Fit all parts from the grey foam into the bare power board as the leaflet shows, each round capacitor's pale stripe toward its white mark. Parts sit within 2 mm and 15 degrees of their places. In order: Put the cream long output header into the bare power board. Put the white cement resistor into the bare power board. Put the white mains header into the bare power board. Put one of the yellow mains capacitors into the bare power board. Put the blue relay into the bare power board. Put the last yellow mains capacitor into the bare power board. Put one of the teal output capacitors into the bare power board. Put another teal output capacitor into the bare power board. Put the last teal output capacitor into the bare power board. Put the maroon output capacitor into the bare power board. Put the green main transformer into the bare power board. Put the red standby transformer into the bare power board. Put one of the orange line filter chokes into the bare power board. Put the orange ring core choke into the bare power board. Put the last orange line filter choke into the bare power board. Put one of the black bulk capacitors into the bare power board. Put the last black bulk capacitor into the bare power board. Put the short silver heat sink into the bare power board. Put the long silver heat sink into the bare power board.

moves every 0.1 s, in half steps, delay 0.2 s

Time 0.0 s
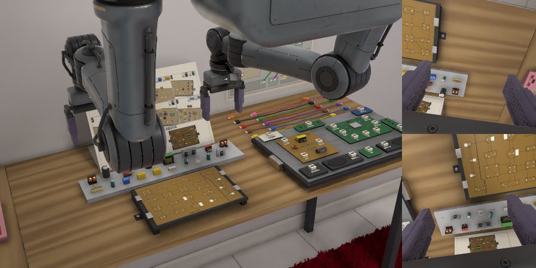C529 R509649551500600500411500454094e568591482 L431638501500600500411500455094e469593419

hold
B504500500
B514499500
B527498500
B540498500
B550497500
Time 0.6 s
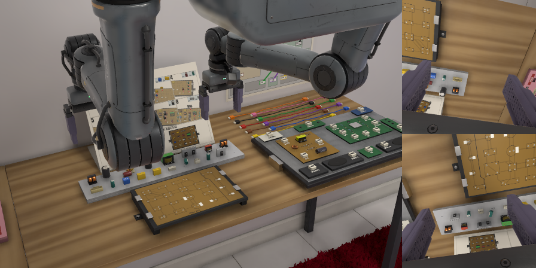C529 R507649556500600500411500454094e566591488 L429638506500600500411500455094e467593425

B557496501
B560496501
B560497500
B556497500
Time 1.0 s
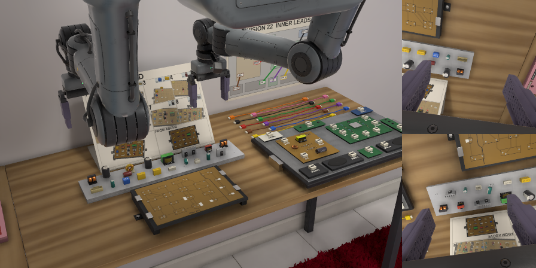C529 R497649578500600500411500454094e556591510 L419638528500600500411500454094e457593447

B550497500
B540497501
B529498501
B516499500
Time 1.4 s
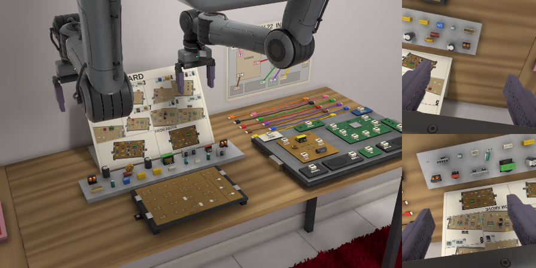C529 R487648600500600500411500454094e547591531 L409638550500600500411500454094e448593468

hold
hold
hold
hold
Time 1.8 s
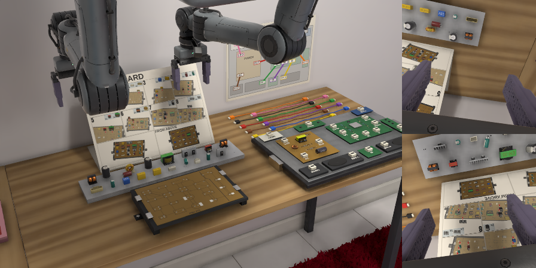C529 R486649603500600500411500454094e545591535 L408638553500600500411500454094e446593471

hold
hold
hold
R500506500e500506500 L500506500e500506500
R500520500e500520500 L500520500e500520500
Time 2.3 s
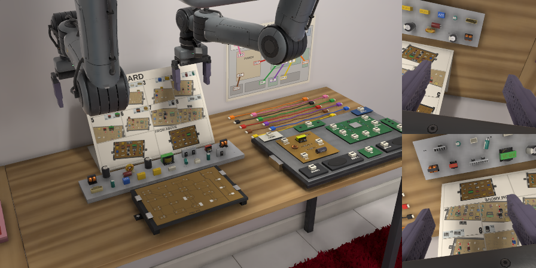C529 R486649603500600500411500454094e545591534 L408638553500600500411500454094e446593471

R500534500e500534500 L500534500e500534500
R500546500e500540500 L500546500e500540500
R500552500e500540500 L500552500e502540500
R500546500e500540500 L500546500e502540500
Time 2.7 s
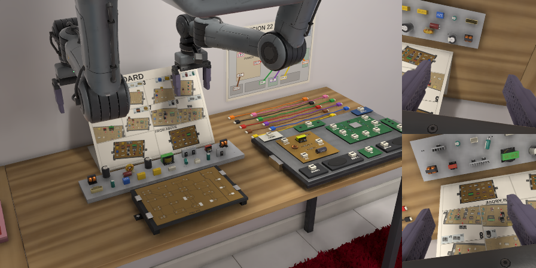C529 R486656603500600500411500454094e545597535 L408645553500600500411500454094e446600471

R500538500e500540500 L500538500e500540500
R500538500e500540500 L500538500e500540500
R500540500e500540500 L500538500e500540500
R500540500e500540500 L500540500e500540500
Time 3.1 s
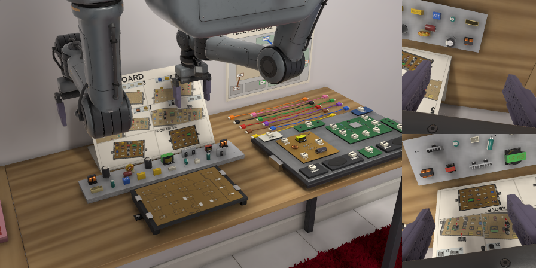C529 R486666603500600500411500454094e545606535 L408655553500600500411500454094e446609471

R500538500e500540500 L500540500e500540500
R500538500e500540500 L500538500e500540500
R500534500e500540500 L500534500e498540500
R500522500e500536500 L500522500e498536500
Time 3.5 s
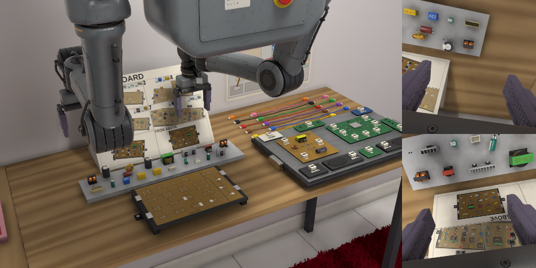C529 R486673603500600500411500454094e545613535 L408663553500600500411500454094e446615471

R500508500 L500508500
R500502500
hold
hold
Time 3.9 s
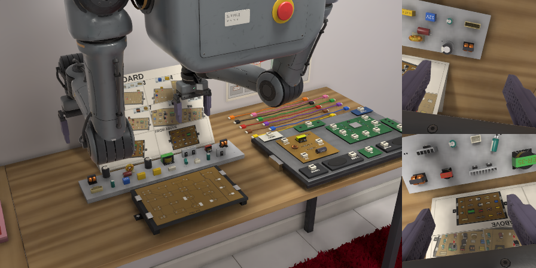C529 R486677603500600500411500454094e545620535 L408666553500600500411500454094e446622471

hold
R530506495 L505530491500500500460
R563512487 L510560483500500500460
R590518478 L517584472500500500460
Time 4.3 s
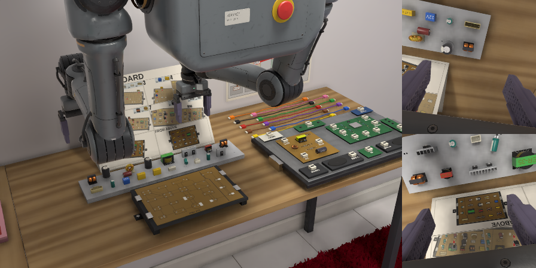C529 R488678603500600500411500454094e547620533 L408669552500600500411500454094e447622470

R598520477 L517594470
R604520478 L515598472
R606520478 L515592474500500500461
R606520478 L512570479
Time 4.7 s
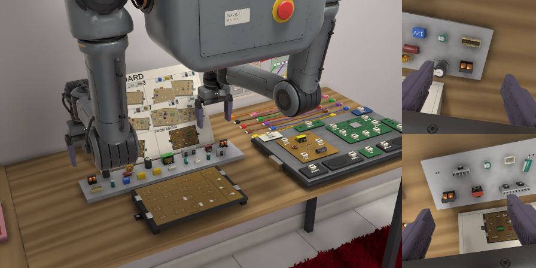C529 R509682597500600500411500454094e558623521 L411689546500600500411500454073e450623465

R604520476 L506546485
R600520477 L501522494
R596518479
R575514484 L500500500
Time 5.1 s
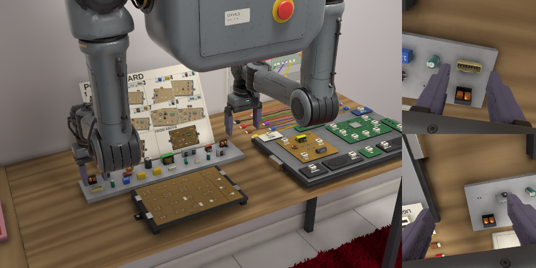C529 R530686593500600500411500454094e563623511 L413700543500600499411500454048e451623464

R549510491
R524504495
R508502499
hold
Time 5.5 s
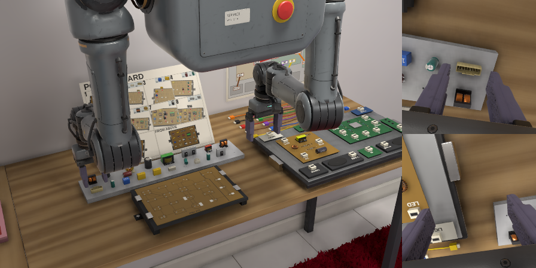C529 R544688589500600500411500454094e564622502 L413700542500600500411500454048e451623463

hold
L500520500
L500538500
L500534500502500500500
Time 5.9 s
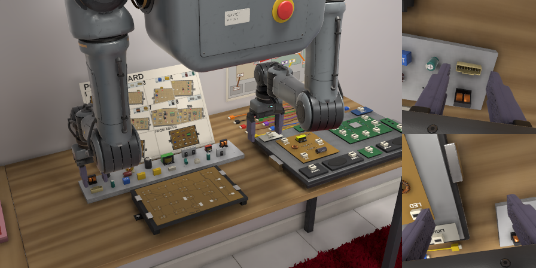C529 R545688589500600500411500454094e565622502 L413701543500600500411500454048e451623463

L500522502
L500512500
hold
hold
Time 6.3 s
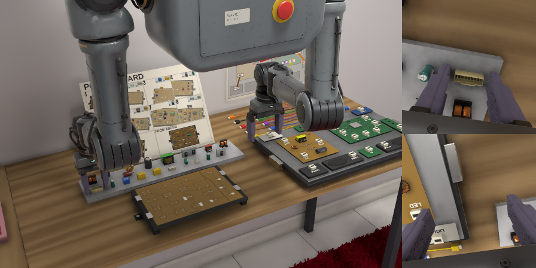C529 R544688589500600500411500454094e565622502 L413708543500600500411500454048e450623465

L500500498500500500460
L500500500500500500460
L500500500500500500460
hold
L500500500500500500463
hold
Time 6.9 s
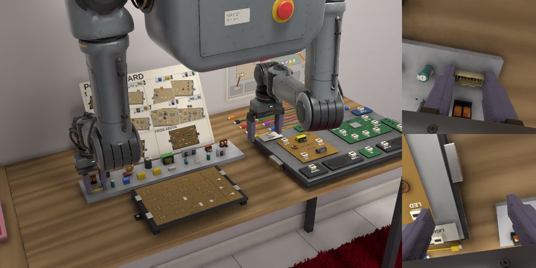C529 R544688589500600500411500454094e565622502 L413708543500600500411500454035e450623465

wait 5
Le485500494
hold
Le479500492
L502496500500500500500
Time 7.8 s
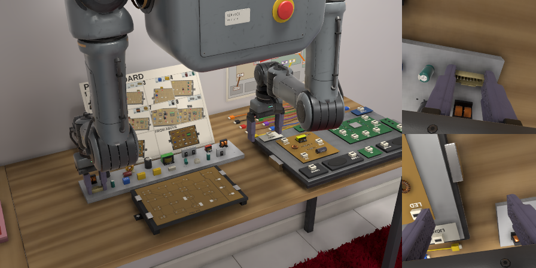C529 R544688589500600500411500454094e565622502 L413708543500600500411500454035e448623465

L500482498
L510470503
L531460509
L556460514
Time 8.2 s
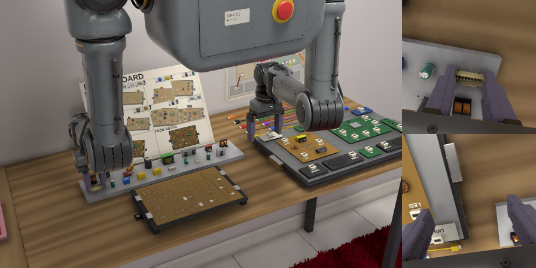C529 R544688589500600500411500454094e565622502 L413705542500600500411500454035e447623463

L580476517
L593492520
L595498522
L595500520
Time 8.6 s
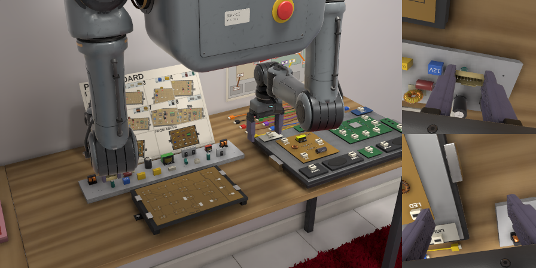C529 R545688589500600500411500454094e565622502 L430698546500600500411500454035e450623460

L597500519
L597500521
L595500524
L595500522
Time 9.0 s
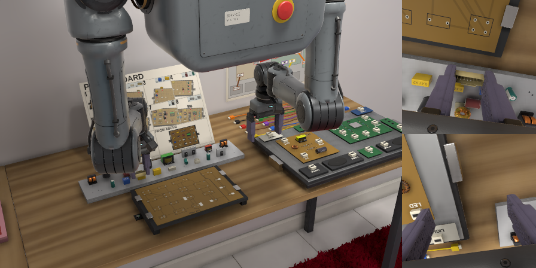C529 R544688589500600500411500454094e565622502 L449698550499600500411500454035e451623461

L597500519e507498529
L597500521
L595500522
L595500522
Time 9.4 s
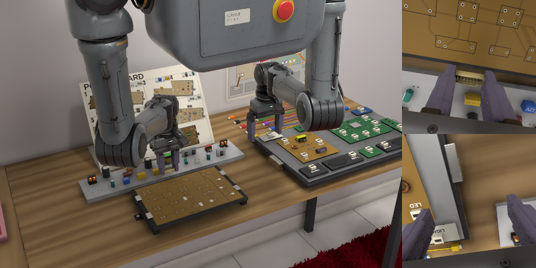C529 R544688589500600500411500454094e565622502 L473698555499600500411499454035e454622469

L591498520
L578500517
L556502512
L533504506
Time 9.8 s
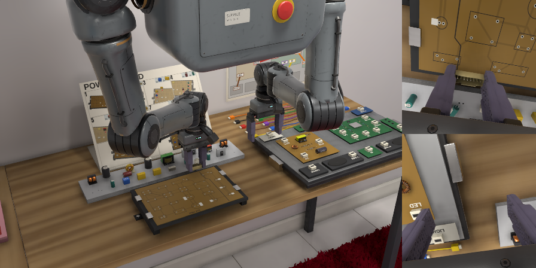C529 R545688589500600500411500454094e565622502 L493698559499600500411500455035e461621478

L512502503
hold
L500500500
hold
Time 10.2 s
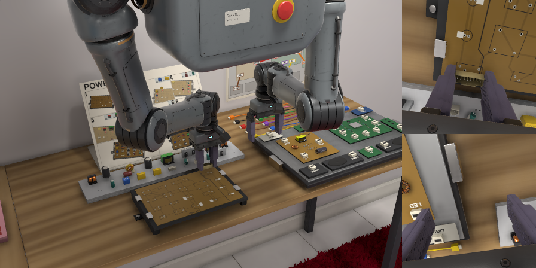C529 R544688589500600500411500454094e565622502 L497699560500600500411500454035e463620480

hold
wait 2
Le490502501
hold
L498506500
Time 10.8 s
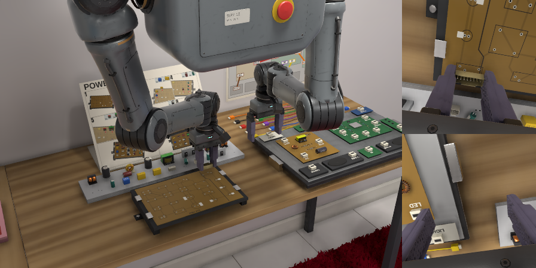C529 R545688589500600500411500454094e565622502 L497699560500600500411500455035e462620480

L500514500498500498500
L500516500
L500512500
L500510500
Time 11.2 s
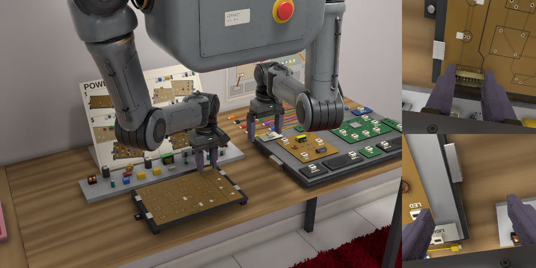C529 R545688589500600500411500454094e565622502 L497701560500600499411500455035e462620480

L502508500
hold
L500504500
Le492498505
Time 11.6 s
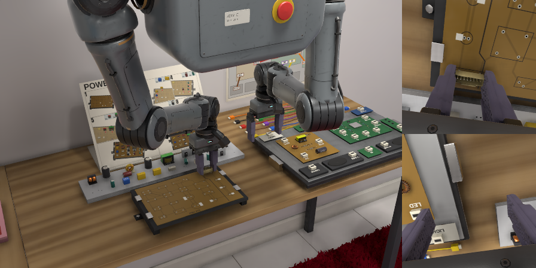C529 R544688589500600500411500454094e565622502 L497703560500600500411500455035e463620481

hold
hold
L500500500
hold
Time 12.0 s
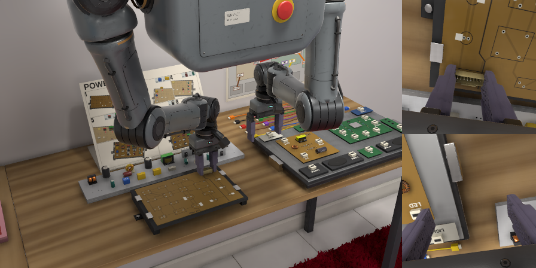C529 R544688589500600500411500454094e565622502 L497703560500600500411500455035e462619482

L500500502
L502502502
L500502500
L500504498e492502503
L500506498
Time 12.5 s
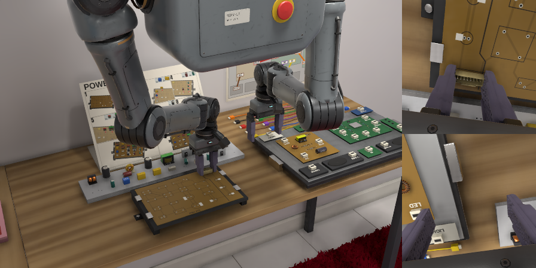C529 R544688589500600500411500454094e565622502 L497704560500600499411500455035e462619482

L500504500
hold
hold
L500502500500500500510
L500502500500500500509
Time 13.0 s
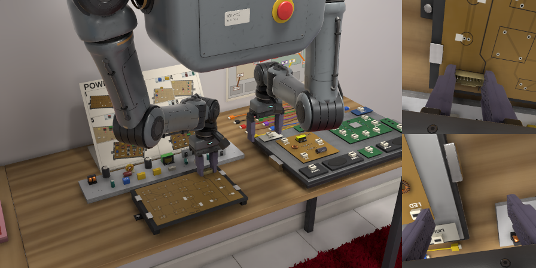C529 R544688589500600500411500454094e565622502 L497704560500600500411500455035e461620483

hold
hold
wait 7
L500496500
L500492500
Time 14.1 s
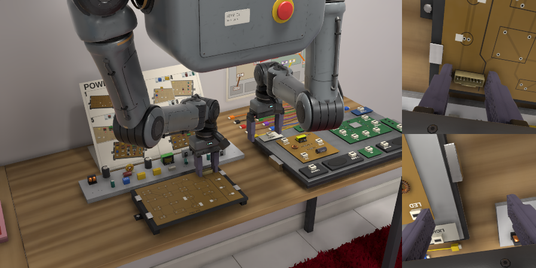C529 R544688589500600500411500454094e565622502 L497704560500600500411500455044e461619483

L500482498
L494474501500500500492
L467478512
L440486523
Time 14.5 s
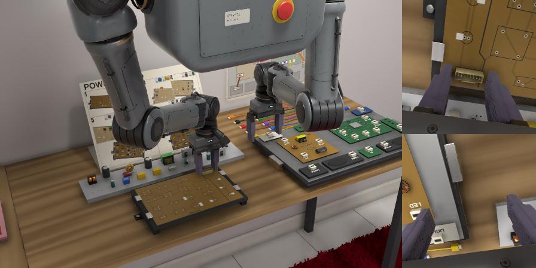C529 R544688589500600500411500454094e565622502 L497701560500600500411500455044e461620482

L423492531
L417498531
L419502529
L426502526
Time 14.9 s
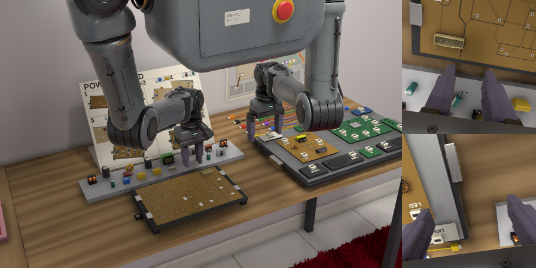C529 R544688589500600500411500454094e565622502 L481699566500600500411500455036e456620483

L448506520
L471510511
L489506505
L496502500
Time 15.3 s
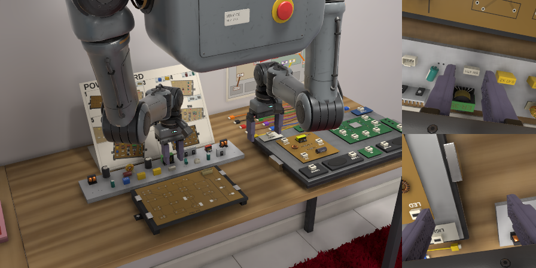C529 R544688589500600500411500454094e565622502 L469700571500600500411500455036e453619486

hold
hold
hold
hold
hold
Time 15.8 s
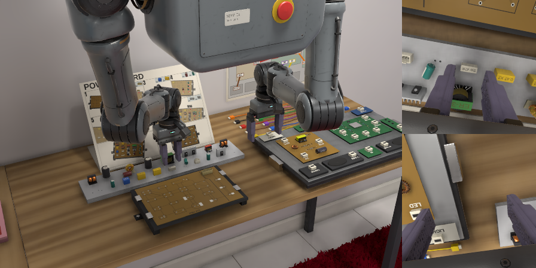C529 R544688589500600500411500454094e565622502 L469700571500600500411500455036e453619486

L502500498
hold
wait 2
L500520500
L498538500
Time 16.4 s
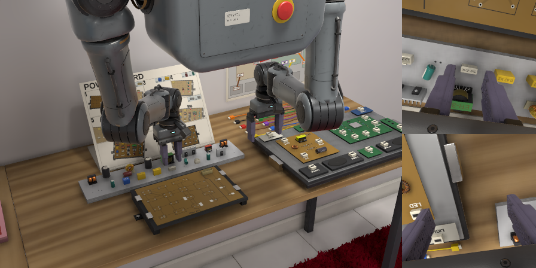C529 R544688589500600500411500454094e565622502 L469700571500600500411500455036e453619486

L500534500
L500522502
L500512502
hold
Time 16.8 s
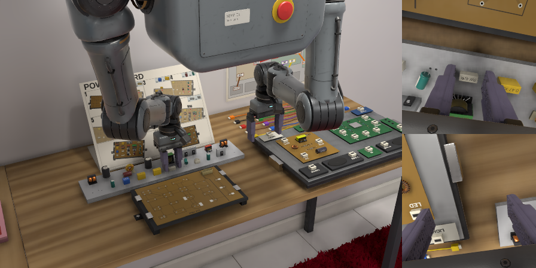C529 R544688589500600500411500454094e565622502 L469707570500600499411500455036e453618488

hold
L500500498502500500464
hold
hold
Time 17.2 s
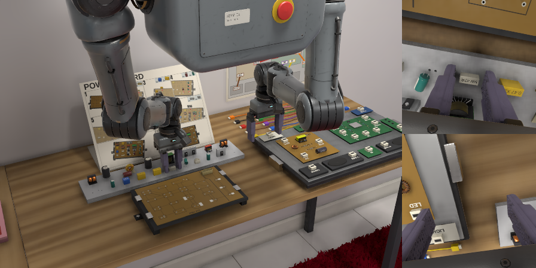C529 R545688589500600500411500454094e565622502 L469708571500600500411500455036e453618488

hold
hold
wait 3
L500486500
L502472496
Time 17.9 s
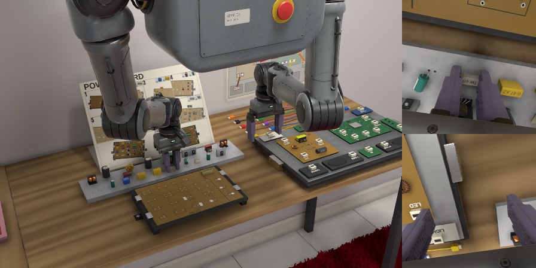C529 R544688589500600500411500454094e565622502 L469708570500600500411500455023e453618488

L504468467
L507472433
L510484406
R500500498 L511492396
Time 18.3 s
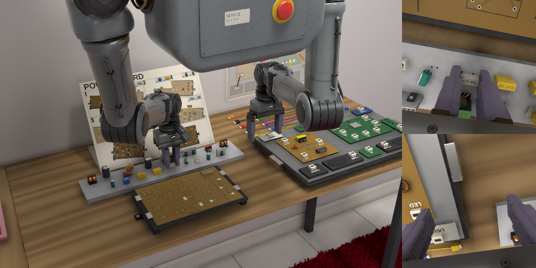C529 R544688590500600500411500454094e565622502 L469702566500600501411501455023e452621478

L512494394
L512496392
L512498394
L511496402
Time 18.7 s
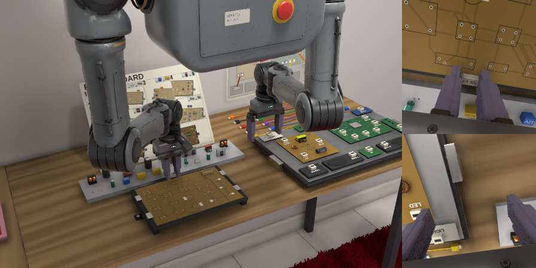C529 R544688589500600500411500454094e565622502 L471699543500600501411501455023e449623455

L508496425
L504498449
L503500475
L501500494500500502500
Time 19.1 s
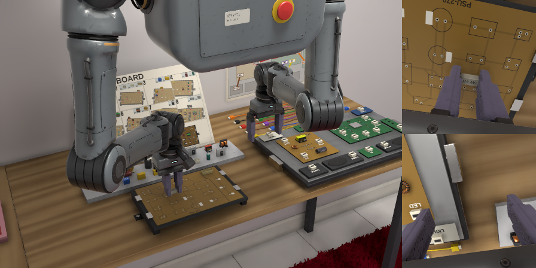C529 R544688589500600500411500454094e565622502 L473699524500600501411501455023e444620440

hold
hold
hold
hold
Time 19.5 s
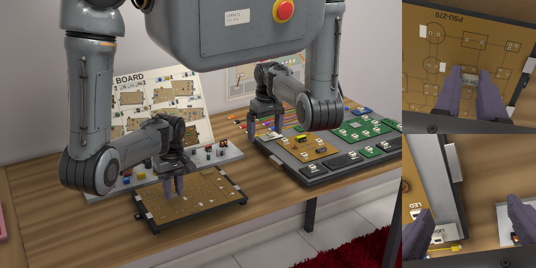C529 R544688589500600500411500454094e565622502 L473699522499600501411500455023e443620440

L502510500
L502518500
L500516500
L500512500
